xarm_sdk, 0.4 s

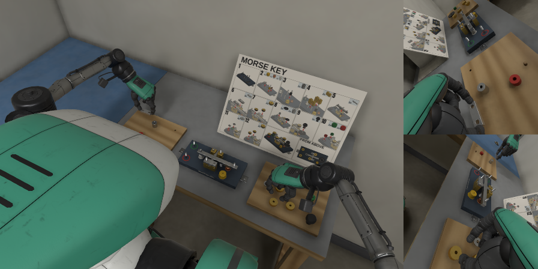R 431 -240 77, 0 0 -100, 23 97 0, 10, tips 16 29 124, 15 65 125, 6 43 74, -10 40 66, -21 39 59. L 567 319 57, 0 0 -100, -5 100 0, 25, tips 15 -20 124, 15 -74 125, 6 -45 63, -11 -43 56, -22 -42 50. Base. Camera -45 -220 849, 58 28 -77, 44 -90 1
right.set_servo_cartesian([430.8, -239.7, 77.0, -179.9, 0.1, 166.6])
right.set_gripper_position(93)
right.move_thumb(15.6, 28.8, 123.8)
right.move_index(15.5, 65.4, 125.3)
right.move_middle(6.1, 43.2, 74.1)
right.move_ring(-10.1, 40.3, 65.9)
right.move_little(-21.5, 39.3, 59.2)
left.set_servo_cartesian([566.9, 318.7, 57.4, 179.9, 0.1, -177.4])
left.set_gripper_position(217)
left.move_thumb(15.1, -20.0, 124.4)
left.move_index(15.2, -74.1, 125.4)
left.move_middle(6.4, -44.9, 62.8)
left.move_ring(-10.5, -42.7, 55.6)
left.move_little(-22.0, -41.6, 50.5)
base.move(0.0, 0.0, 0.0)

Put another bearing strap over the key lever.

right.set_servo_cartesian([430.7, -239.7, 77.0, -179.9, 0.1, 166.6])
right.set_gripper_position(94)
right.move_thumb(15.4, 28.6, 123.9)
right.move_index(15.4, 65.0, 124.9)
right.move_middle(6.0, 43.3, 74.3)
right.move_ring(-10.2, 40.3, 65.1)
right.move_little(-21.2, 39.1, 58.7)
left.set_servo_cartesian([562.8, 295.9, 92.5, 179.9, 0.1, -177.9])
left.set_gripper_position(81)
left.move_thumb(16.0, -30.8, 122.6)
left.move_index(16.5, -64.4, 123.6)
left.move_middle(6.4, -44.9, 62.7)
left.move_ring(-10.8, -43.0, 55.4)
left.move_little(-21.6, -41.6, 50.3)
base.move(0.1, 0.2, 0.0)
